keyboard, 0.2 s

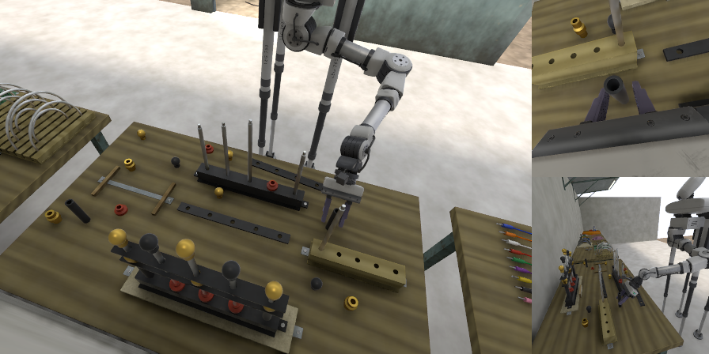R 238 684 388, -21 71 -68, -96 -1 30, 42. Base. Camera 1556, 4 78 62, 100 -5 0

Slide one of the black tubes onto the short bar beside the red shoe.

> f3
